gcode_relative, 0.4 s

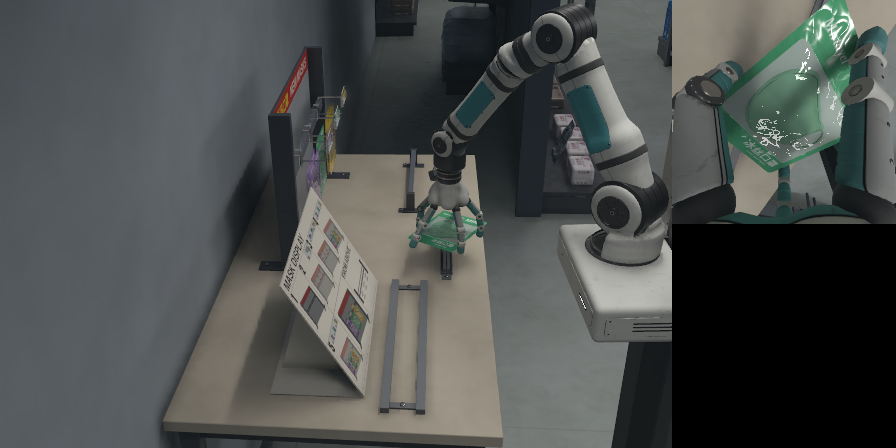R 383 -323 87, 0 0 -100, -81 59 0, 144, tips 0 -82 147, 106 -34 136, 46 64 147, -46 64 147, -105 -34 135. Base. Camera 556 1381 1057, 5 -88 -48, -100 -4 -5

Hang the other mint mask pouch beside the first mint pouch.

G91 G1 X0.2 Y0.1 Z5.2 A0.0 B0.0 C0.0 S138.5
M100 (thumb) 0.0 1.2 -0.5
M100 (ring) 0.5 -1.2 -0.2
